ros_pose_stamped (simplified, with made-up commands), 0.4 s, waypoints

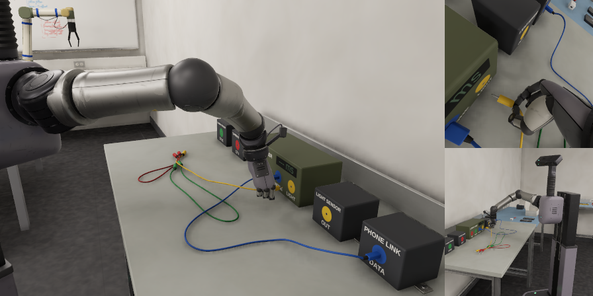R 486 -388 856, 47 25 -85, -53 -68 -50, 0, tips 14 30 90, 16 43 91, 6 37 53, -8 36 47. Base. Camera -256 -842 1292, 73 60 -33, 63 -78 -1
pose: {position: {x: 0.4861, y: -0.3879, z: 0.8560}, orientation: {x: -0.899, y: 0.339, z: -0.180, w: 0.210}}
gripper: {position: 0.0000}
thumb: {thumb_x: 0.0137, thumb_y: 0.0298, thumb_z: 0.0902}
index: {index_x: 0.0163, index_y: 0.0428, index_z: 0.0912}
middle: {middle_x: 0.0056, middle_y: 0.0375, middle_z: 0.0527}
ring: {ring_x: -0.0084, ring_y: 0.0357, ring_z: 0.0468}
base: {forward: 0.0000, left: 0.0000, turn_left: 0.000}

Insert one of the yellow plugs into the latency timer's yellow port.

pose: {position: {x: 0.4911, y: -0.3941, z: 0.8560}, orientation: {x: -0.889, y: 0.368, z: -0.181, w: 0.203}}
gripper: {position: 0.0007}
thumb: {thumb_x: 0.0154, thumb_y: 0.0407, thumb_z: 0.0846}
index: {index_x: 0.0180, index_y: 0.0334, index_z: 0.0849}
middle: {middle_x: 0.0056, middle_y: 0.0370, middle_z: 0.0534}
ring: {ring_x: -0.0084, ring_y: 0.0353, ring_z: 0.0475}
base: {forward: 0.0002, left: 0.0004, turn_left: 0.000}
